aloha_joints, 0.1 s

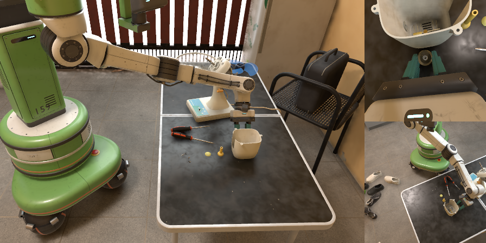R joints 100 -63 -108 43 87 79 87, 709 506 520, 41 -38 -83, -67 -74 0, 34. Torso joints 167. Camera 1112 -351 1294, -52 60 -61, 73 68 3
[1.751, -1.097, -1.893, 0.745, 1.520, 1.371, 1.527, 0.36, 0.167]

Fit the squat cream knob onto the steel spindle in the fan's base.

[1.650, -1.051, -1.920, 0.957, 1.630, 1.425, 1.342, 0.29, 0.167]
